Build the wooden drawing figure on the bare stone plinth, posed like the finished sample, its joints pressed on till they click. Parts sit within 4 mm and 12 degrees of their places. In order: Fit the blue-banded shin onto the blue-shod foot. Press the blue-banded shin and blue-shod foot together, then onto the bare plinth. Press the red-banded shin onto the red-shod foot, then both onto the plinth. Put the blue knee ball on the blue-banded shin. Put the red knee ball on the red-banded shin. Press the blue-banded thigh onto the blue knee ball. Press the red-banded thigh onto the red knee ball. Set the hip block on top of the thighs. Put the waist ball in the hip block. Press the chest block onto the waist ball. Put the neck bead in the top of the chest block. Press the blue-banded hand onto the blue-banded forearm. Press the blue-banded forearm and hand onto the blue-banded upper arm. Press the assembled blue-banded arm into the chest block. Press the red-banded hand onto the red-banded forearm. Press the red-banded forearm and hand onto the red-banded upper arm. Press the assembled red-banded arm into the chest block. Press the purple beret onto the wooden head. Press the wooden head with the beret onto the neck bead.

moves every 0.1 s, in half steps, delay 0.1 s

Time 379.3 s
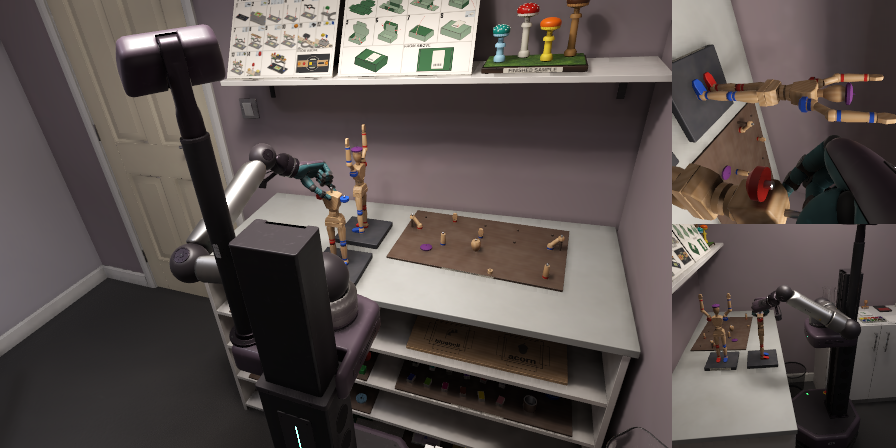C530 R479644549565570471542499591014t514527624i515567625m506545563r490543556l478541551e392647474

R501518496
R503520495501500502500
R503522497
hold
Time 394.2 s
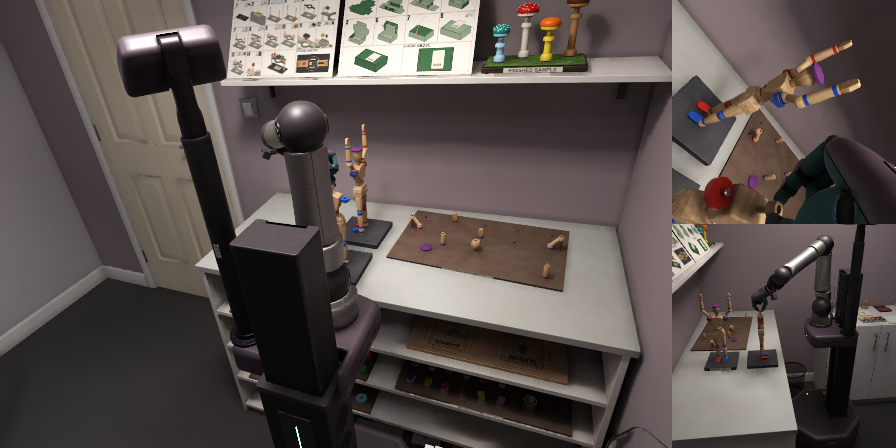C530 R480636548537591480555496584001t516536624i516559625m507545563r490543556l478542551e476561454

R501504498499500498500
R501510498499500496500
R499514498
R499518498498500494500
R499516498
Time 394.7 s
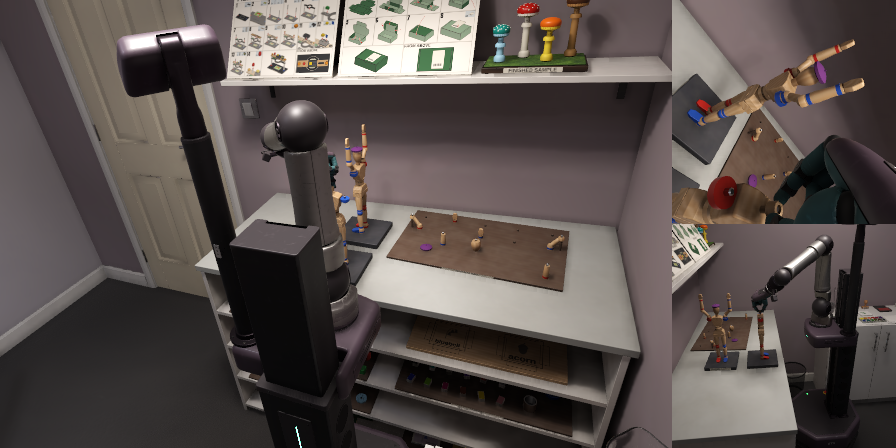C530 R480638548539590480555495584001t516536624i516559625m507545563r490543556l478542551e476561455

R501514498499500496500t501512496i502487495
Rt500504499i500496499
R501504498499500498500t500499500i500501500
Rt500497500i500503500
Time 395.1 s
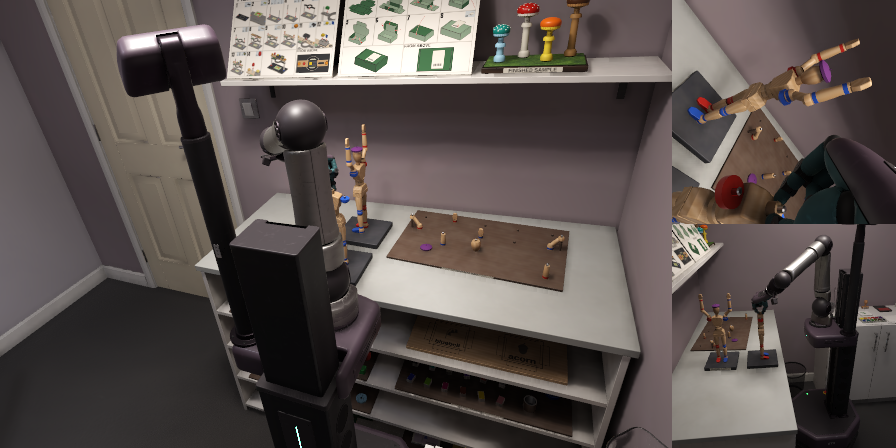C530 R480639548541589479554495584003t515535624i516561626m507545563r490543556l478542551e475562457

Rt501495500i500505500
Rt500492500i499506500m500498503r500498503l500499501
Rt500494500i499504500m500498505r500499503l501498505
Rm500499507r500498506l500499504
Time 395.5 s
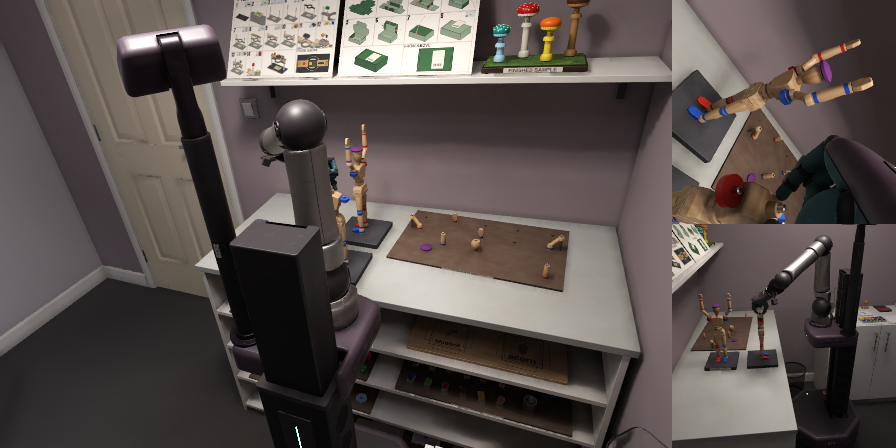C530 R480640548541589479554495584012t515528624i515566626m507543566r490542558l478540553e475562457

Rt500499500m500500504r500499503l500499503
Rl500500502
Rm500500502r500500502
Rl501500502
Rm499500502r500500502
Rm499500502r500500502l500500502
Rm500500502r500500502l500500502
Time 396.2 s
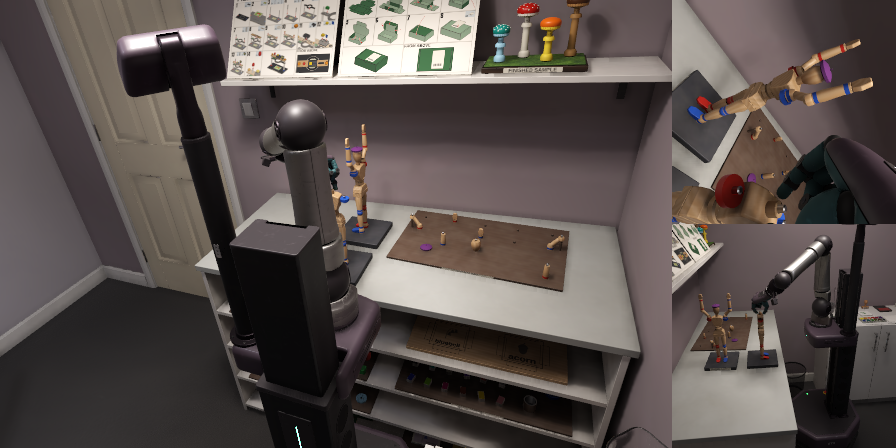C530 R480640548541589479554495584013t515527624i515567626m506543572r490541564l478539559e475562457

R503496497m500500502
R510490497m500501502r500499501
R517482495r500499501
R539478497502498501500
R561478501503496503500
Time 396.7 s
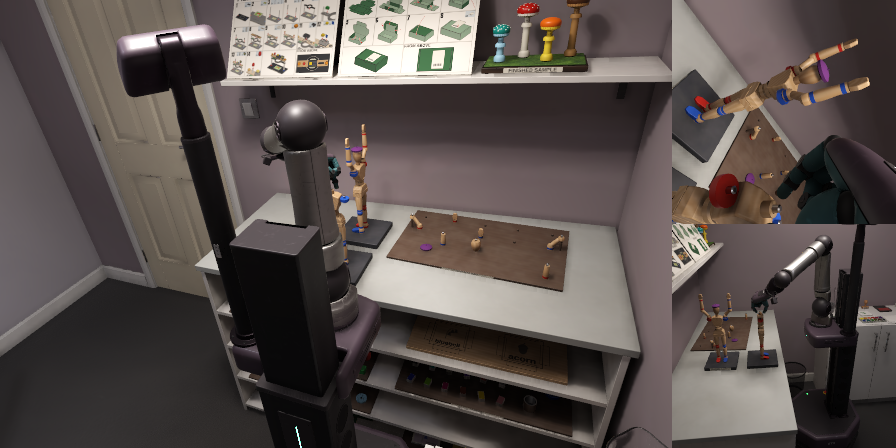C530 R482638548541589479554495584013t515527624i515567626m506544574r490540566l478539559e476561455

R592490508504494505500
R619506515502492508500i500499500
R635522521504492507500t500504499i500494498m500500499
R642534523504490507500t500502500i500498500m499500500
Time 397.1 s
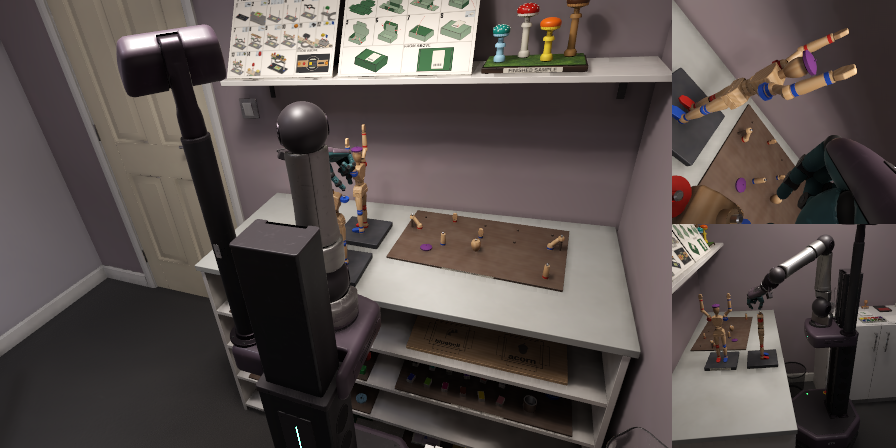C530 R497638551538590482551496586012t515528624i515565625m506544574r490540566l478539559e477561452

R645544524504490507500t500505499i501494499m500500499
R643550525504490507500t501510498i502490498m500500497r500500497l501500498
R643554525505492509500t500498500i500501500m500500501r500500501l501500500
R641558525505492509500t500497501i499505501r500500501
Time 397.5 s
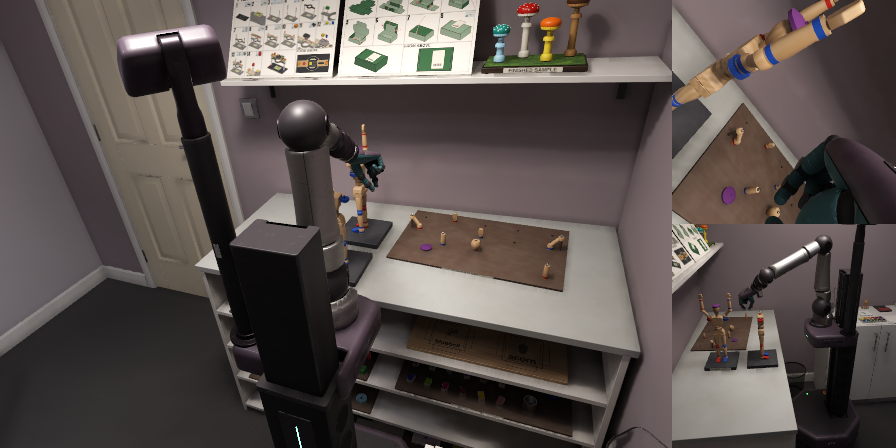C530 R520646556535593485547497588004t516533623i516560624m506543573r490540565l479539559e477562457

R641560525505492509500t499495502m500500502
R640562523504492507500
R640564523504494507500
R638566524504494507500
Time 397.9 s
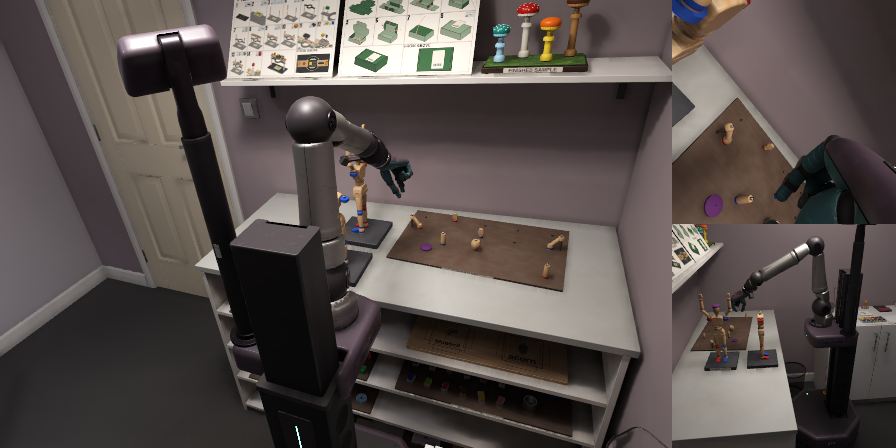C530 R538654560532594487544498590009t515529625i516564625m506544574r490540566l479539559e481563469

R638568522504494507500
R636570523504494507500
R635572521504494507500
R633574521504496507500
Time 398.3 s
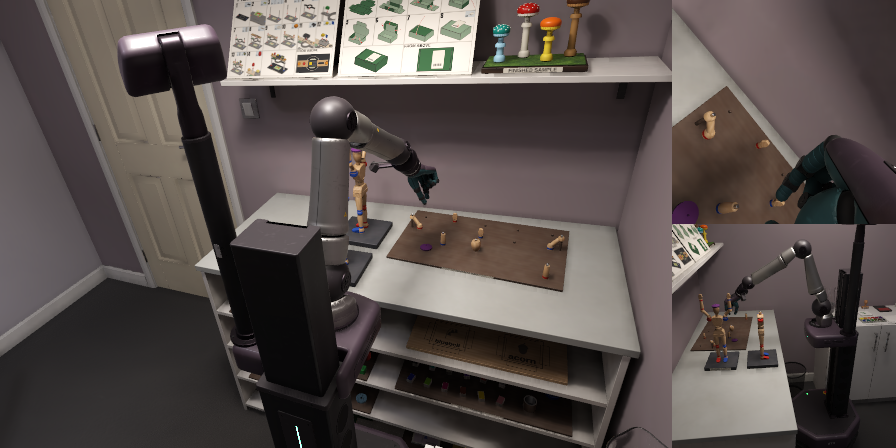C530 R561666565528596489541498591009t515529625i516564625m506544574r490540566l479539559e494569481

R633576519502496508500
R631576520502496508500
R630580518502496508500
R628582519504496507500
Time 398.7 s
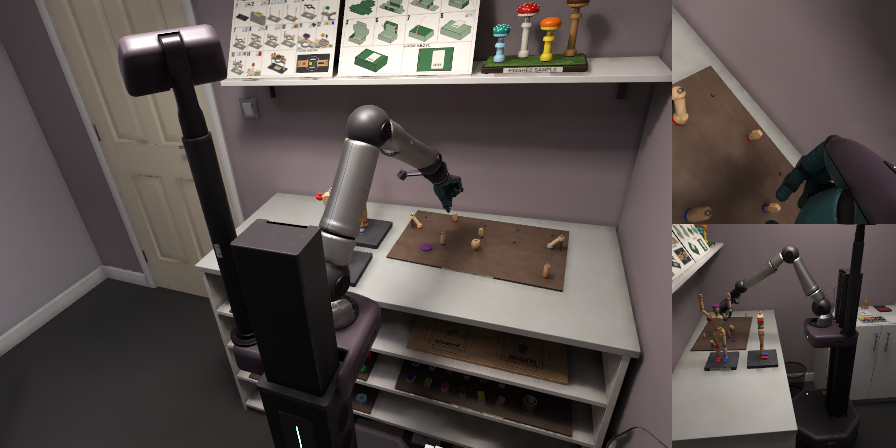C530 R578677569524596490539500592009t515529625i516564625m506544574r490540566l479539559e514578487

R624584518504498507500
R617584516504498507500
R598576513504498507500
R578566509
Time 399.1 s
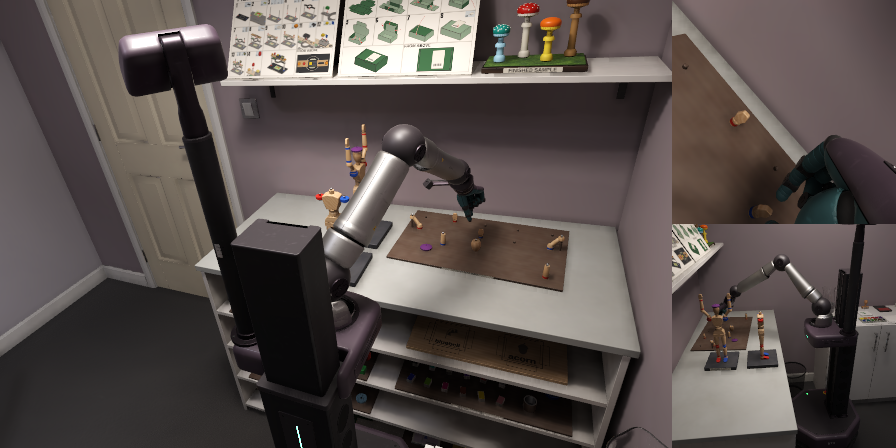C530 R596689572520598491538500592009t515529625i516564625m506544574r490540566l479539559e532593489

R554550505
R532538503
R516524499500500500500
hold
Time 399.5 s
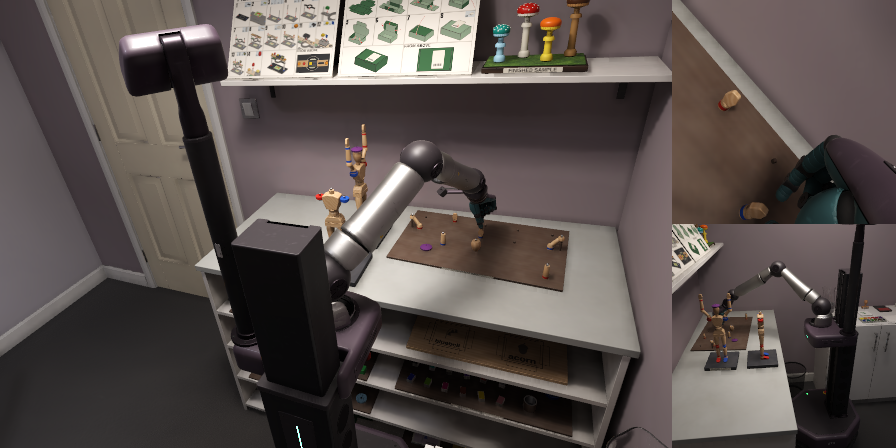C530 R603697573519598492538500593009t515529625i516564625m506544574r490540566l479539559e539601490

hold
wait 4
R496498501
hold
R496496501
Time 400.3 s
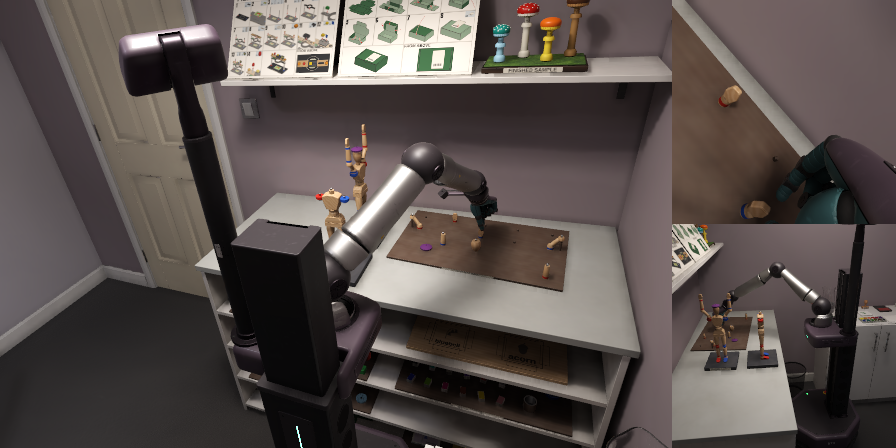C530 R603697573519598492538500593009t515529625i516564625m506544574r490540566l479539559e539601490

hold
hold
R498498499
hold
hold
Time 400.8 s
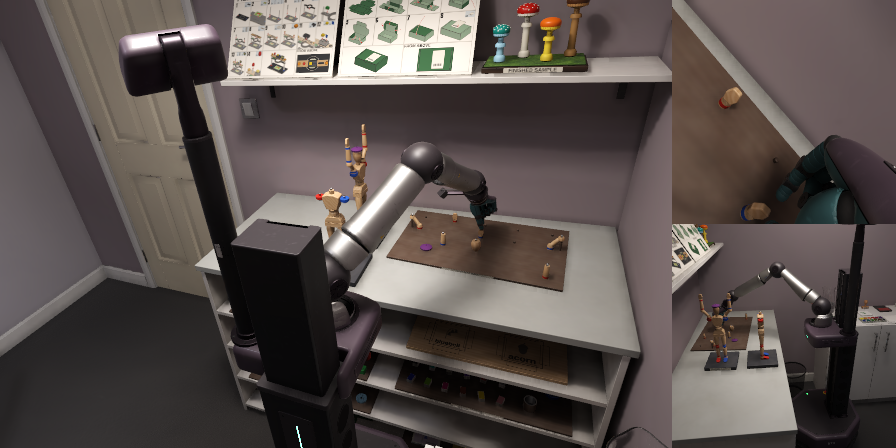C530 R603697574519598492538500593009t515529625i516564625m506544574r490540566l479539559e539601491

R498510499500504500500
R498522501500508500500
R498534501500512500500
R499538502500514500500
R499534502500512500500
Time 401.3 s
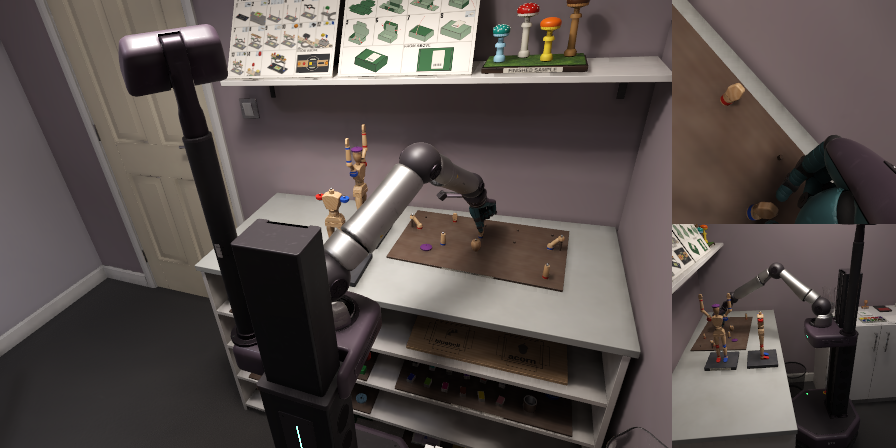C530 R603701574518598491542500591009t515529625i516564625m506544574r490540566l479539559e537603494

R498530501500510500500
hold
R499510498
hold
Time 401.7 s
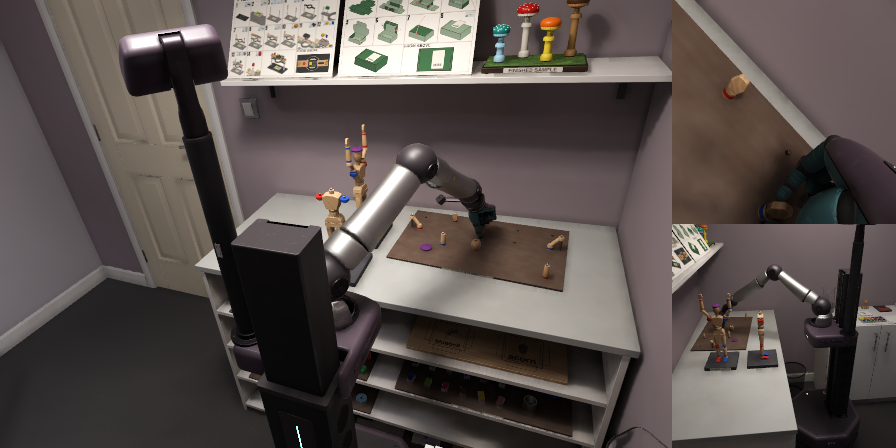C530 R603705574518598490546500589009t515529625i516564625m506544574r490540566l479539559e536604497

Rt500506500i500496500
hold
Rt500506500i500496500
Rt500506500i500495500
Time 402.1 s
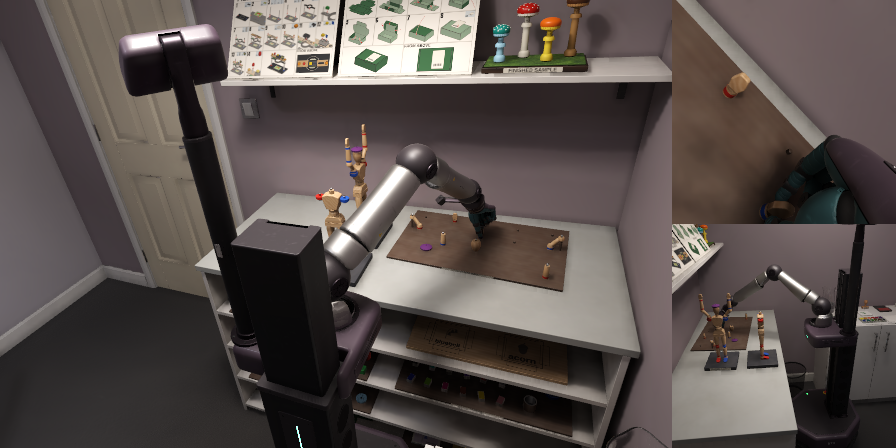C530 R603705574518598490546500589002t515535625i516560625m506543574r490540566l479539559e536604497

Rt500505500
Rt500505500i501495500
Rt500503499i500497499
Rt500507497i501493497m500500498r500500498l500500498
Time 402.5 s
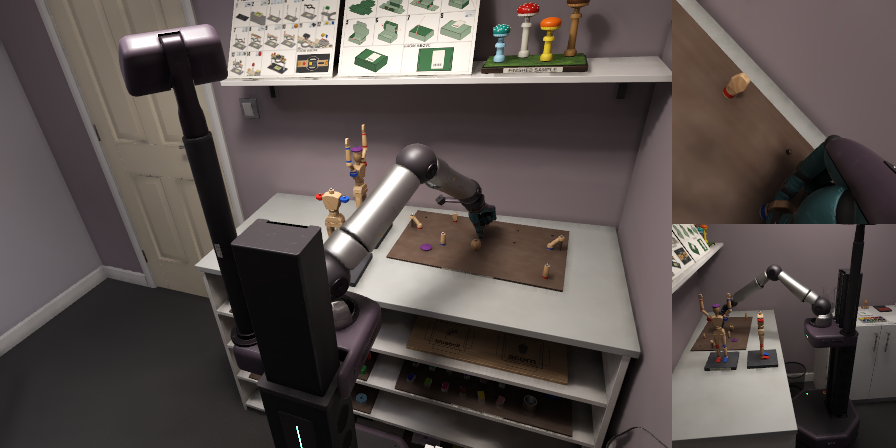C530 R603705574518598490546500589000t515538625i516558626m506543574r490540566l479539559e536604497

Rt501509496i501492497m500500497r500500497
Rt501510497i501491498m500500497r500500497l500500497
Ri501492498m500500497r500500497
Rm500500497r500500497l501500498
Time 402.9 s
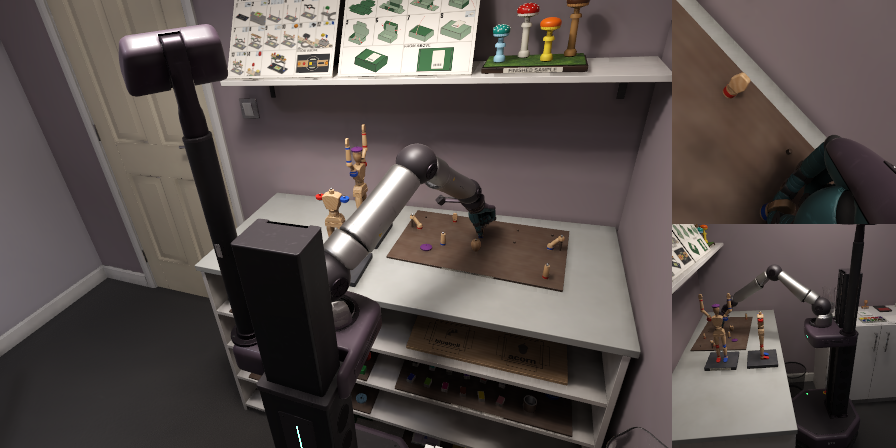C530 R603705574518598490546500589000t515539625i516557626m506544570r490540562l479540556e536604497

Rm500500497r500500497l501501498
hold
Rm500500497r500500497l500500498
R499496498
R499488498m500500497r500501498l500500498
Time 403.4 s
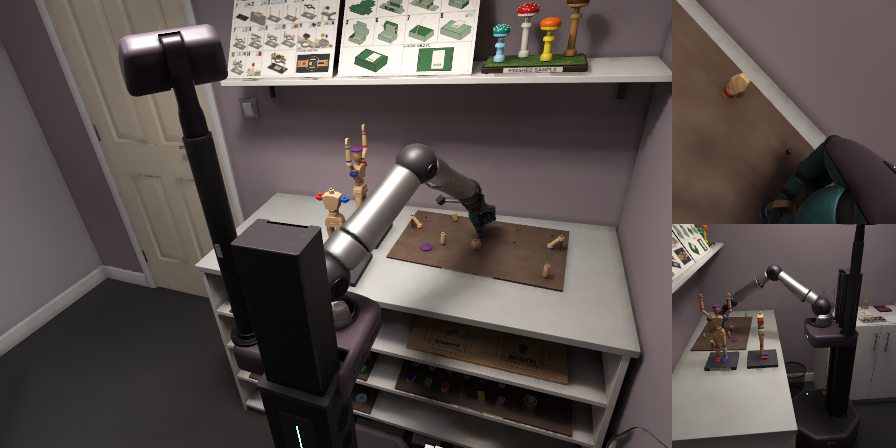C530 R603705574518598490546500589000t515539625i516557626m506544567r490540559l479540554e536604497

R498476499
R488462495499504498500m500501498l500501499
R474452491499510498500m500501498r499501499l500501499
R446446485498520499500
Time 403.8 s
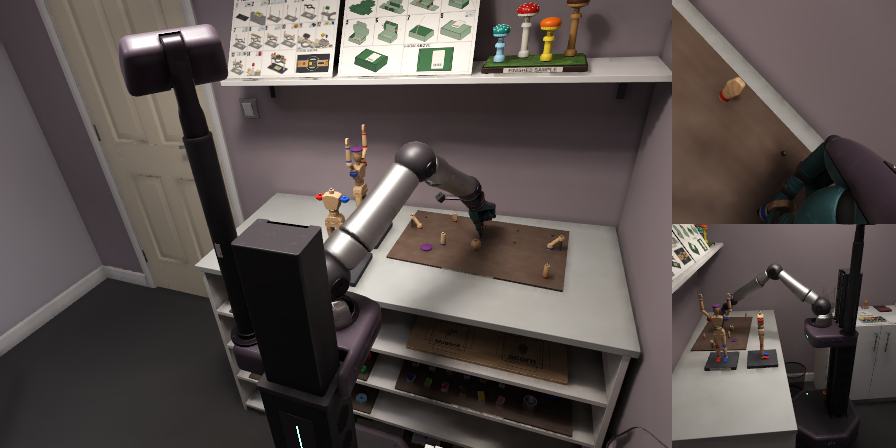C530 R602701574518598490547500588000t515539625i516557626m506545564r490541558l479541552e534601497

R419444480498528499500
R397446476498536499500r500502499e367424543
R384450476498540499500e351432546
R386456479500540500500e350444544
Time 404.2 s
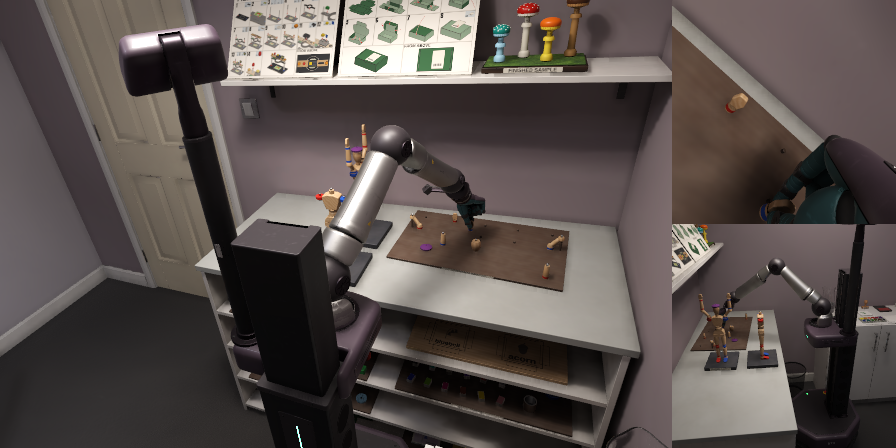C530 R589694570517598486561501579000t515539625i516557626m506545564r490543556l478541552e516590502

R389460485502538499500e357458538
R407468490502532501500
R426478495502526501500
R449492496
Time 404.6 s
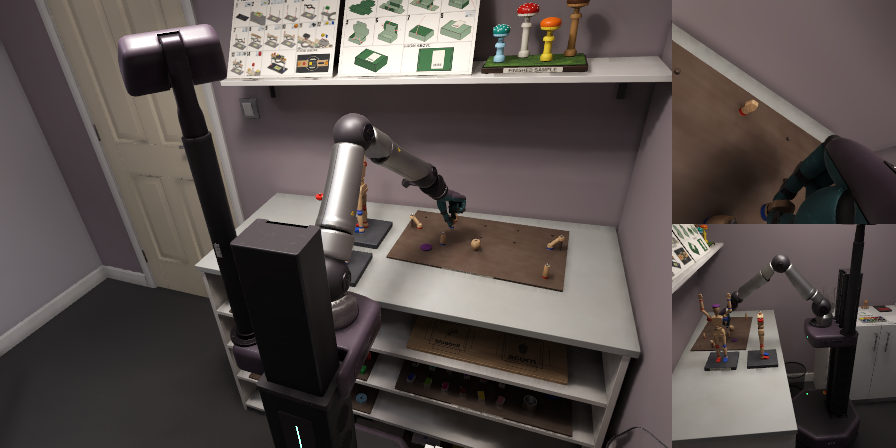C530 R573688568514598484574500567000t515539625i516557626m506545564r490543556l478541552e497584506

R468504499500510500500
R483508499500506500500
hold
hold
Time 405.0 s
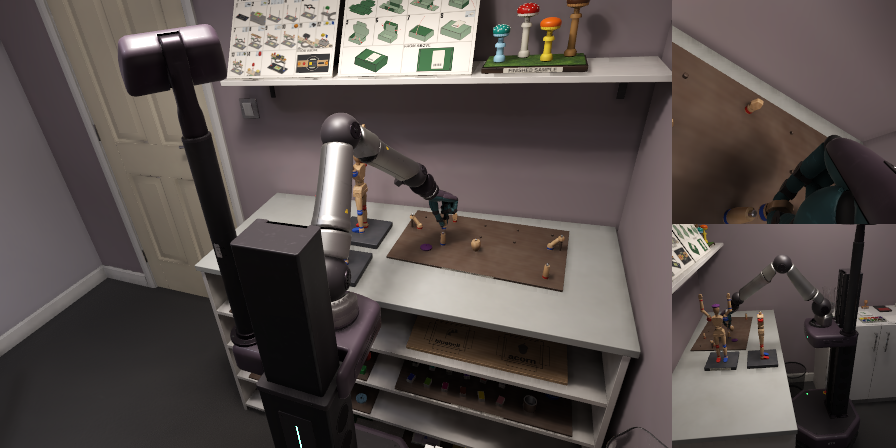C530 R569689568513598484577500564000t515539625i516557626m506545564r490543556l478541552e492584508

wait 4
R501498498
hold
hold
R499504496503500495500
R496510495506500492500
R494514495509500487500
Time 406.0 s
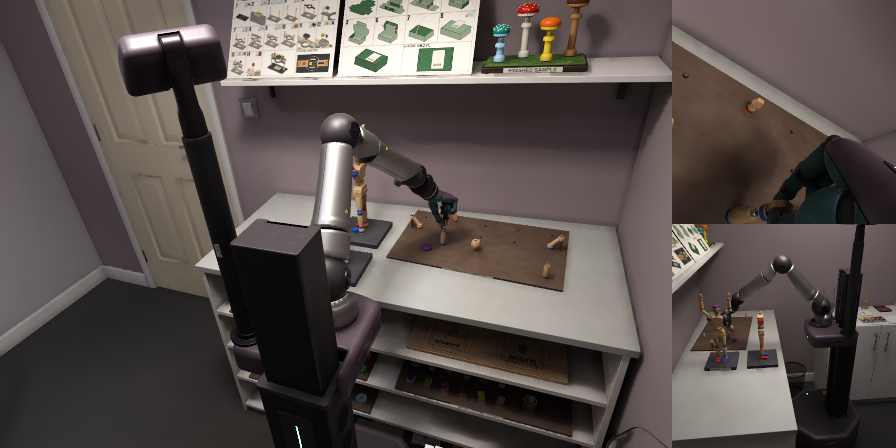C530 R569690568514598485577498564000t515539625i516557626m506545564r490543556l478541552e491585509

R494514495509500487500
R499510496
R501510496
R503510497
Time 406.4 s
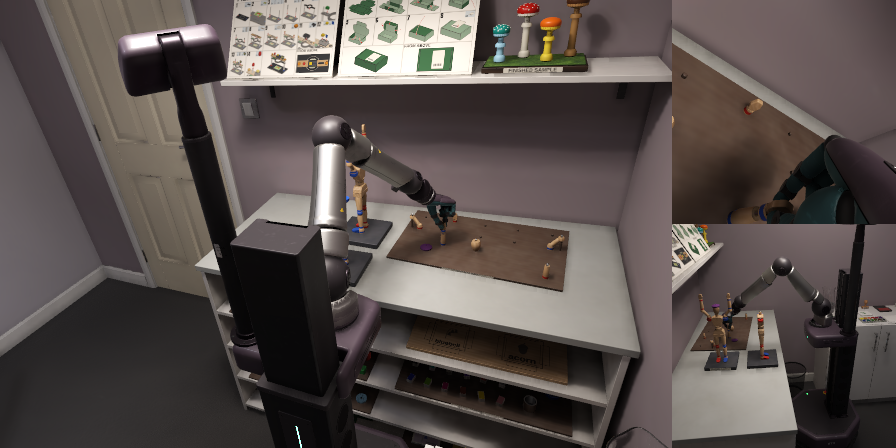C530 R569692568520597488577492564000t515539625i516557626m506545564r490543556l478541552e486587512

R501510498
hold
hold
Rt502508497i501491497
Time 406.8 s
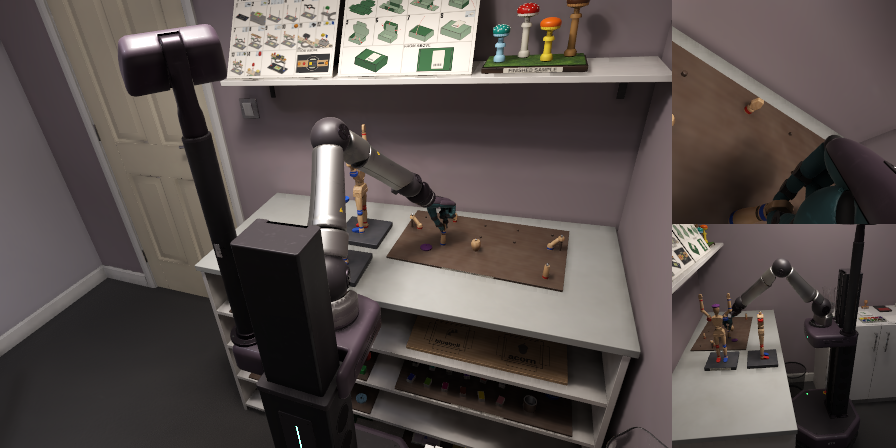C530 R569693568520597489577492563000t515539625i516557626m506545564r490543556l478541552e486588513

hold
hold
R501502498t502511497i502489496
R501504498502500499500
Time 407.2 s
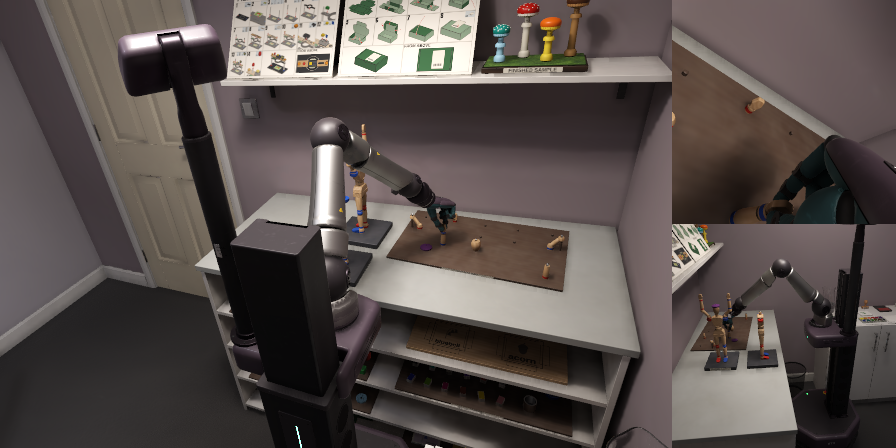C530 R569693568520597489577492563000t516538624i516557626m506545564r490543556l478541552e486588513

R499506498t502512496m500500499
R499506496l500501499
R499510496
R499516496499500498500
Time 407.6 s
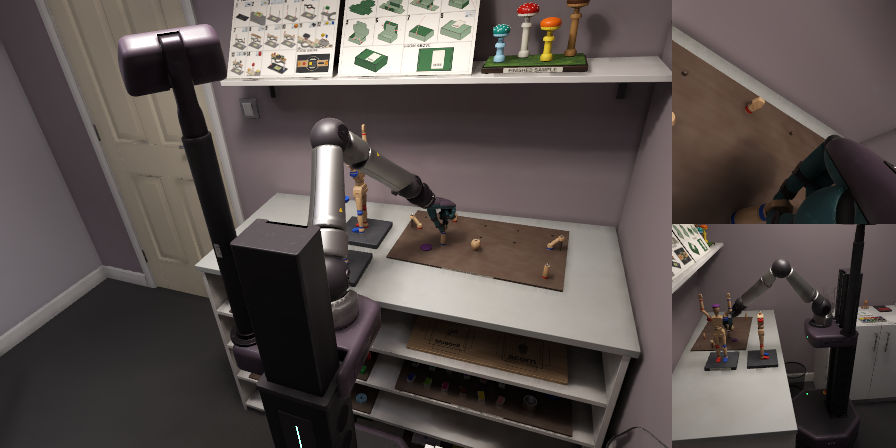C530 R569694568520597489577491563000t516539624i516557626m506545563r490543556l478542551e485588513

R499520496
R499524496
R498522494500500500500
R498524494t502509497
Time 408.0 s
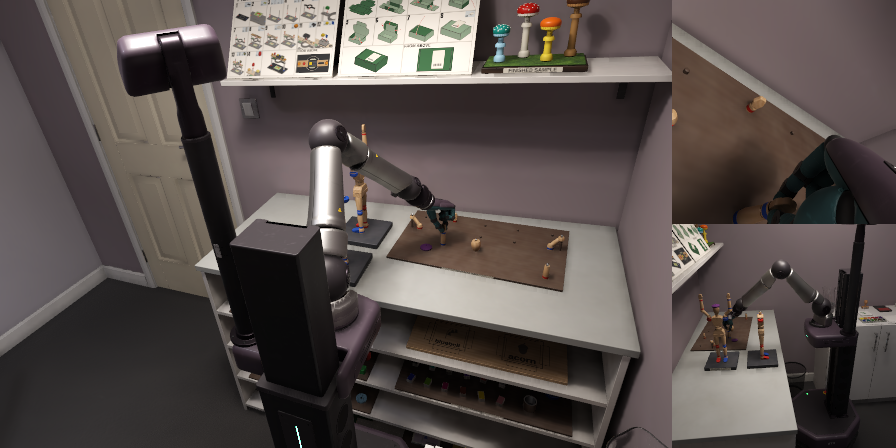C530 R569695568521597490577490563000t515540624i516558626m506545563r490543556l478542551e484590515

Rt501510497
hold
hold
R501514496
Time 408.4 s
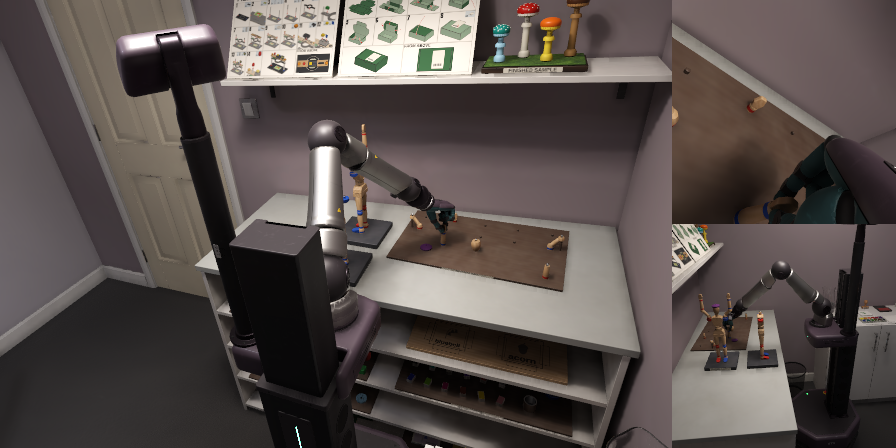C530 R569695568522597490577489563000t514541624i516558626m506545563r490543556l478542551e484590515

R501506496t501507498i501491497
R501498498t501502499i501497499
R501494498498500501500t500499500i500501500
R502494501489498497500t500497500i500503500
R502496501477496494500t500495500i499505500
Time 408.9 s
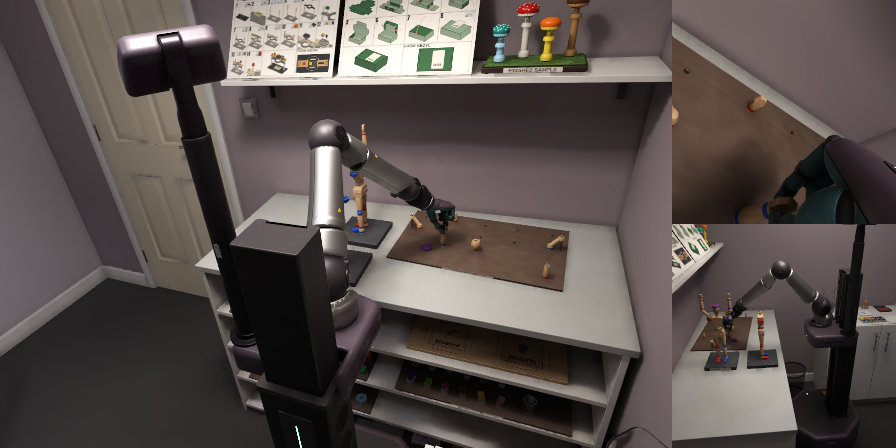C530 R569695568521597489577491564000t514539624i516560626m506545563r490543556l478542551e484589515

R501498504466496491500
R499498504462496492500t500496500i499502500m500500501r500500501l500500501
R499498504471498494500t500497500i500499499m500499505r500498503l500498503
R501498502482498497500t501498501m500499504r500499503l501497504
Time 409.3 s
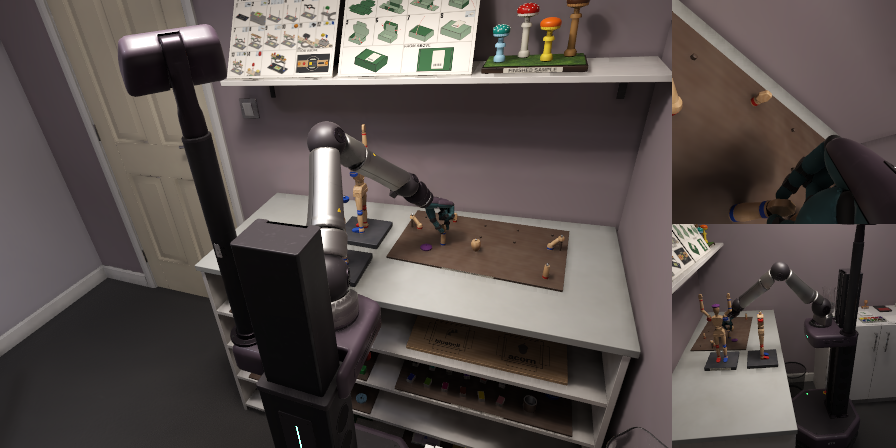C530 R569695568525593475575498566005t514534624i515564626m506545563r490543557l478542551e482592517

Rt501498501m500499507r500498506l500499503
Rt501504500i501496500m500500508r500499507l501499506
Rt500506500r500499506
Ri500496500
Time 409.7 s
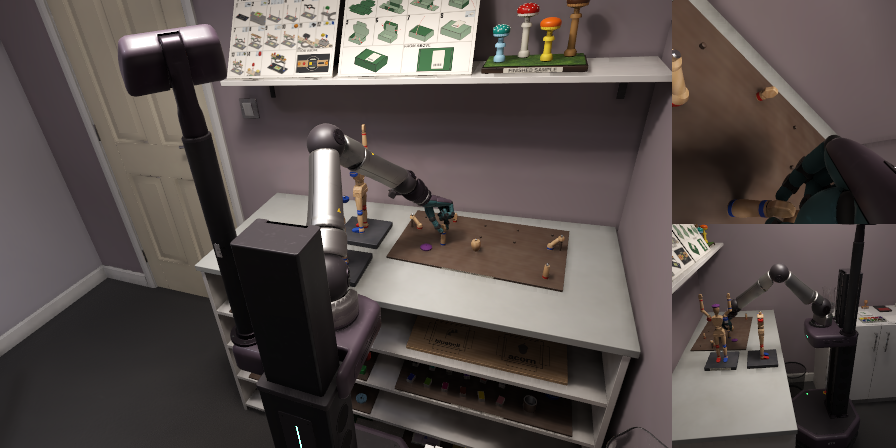C530 R569695568527592470575500566002t515535624i516561625m507543572r490540564l478539557e482593518

Rt500504500i500496500
R499498498t500505500i500496500
Rt501503499i501498499
Rt501507497i501494497m500500498r500500498l500500498
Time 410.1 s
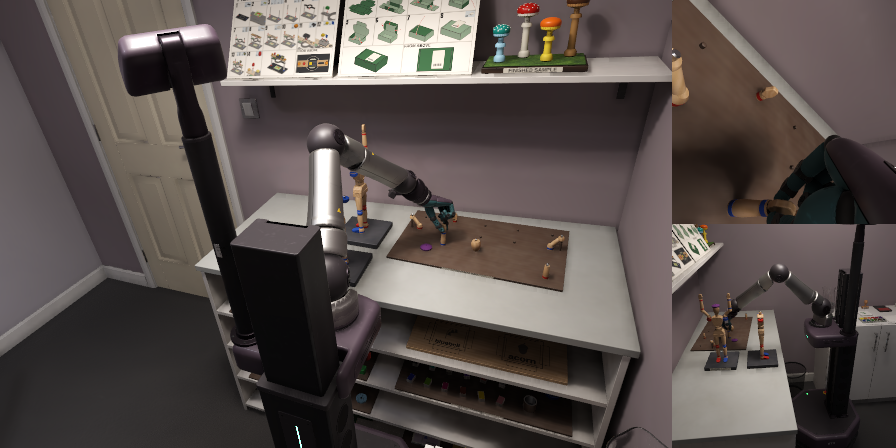C530 R569694568527592470575500567000t515538625i516558626m507544574r490540566l479539559e482593518

Rt501508497i501493497m500500497r500500497
Rt501508497i501492498m500500497l501500497
R501488498m500500497r500500497
R503478497m500500497r500500497l501501498
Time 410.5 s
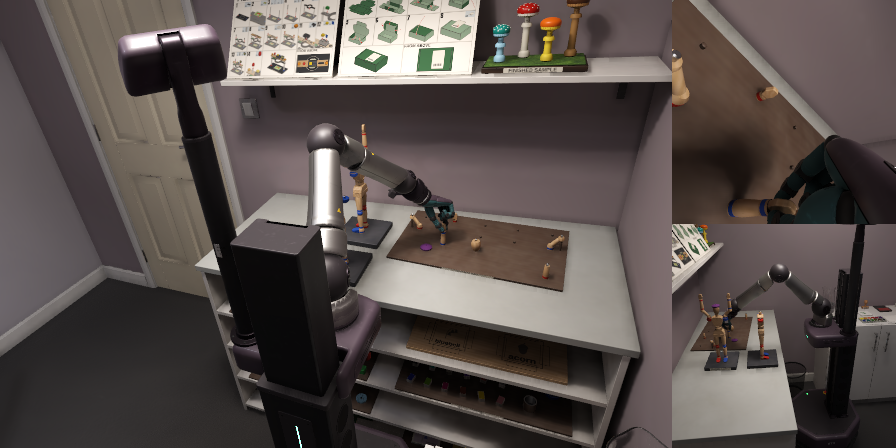C530 R569694568527592470575500566000t515539624i516558625m507544571r490540563l479539556e482593518

R517460493m500500497l500500498
R535448490500498500500m500500497r500500497l500500498
R569440480498494501500
R600438471498492501500m500500497r500501497l500501498
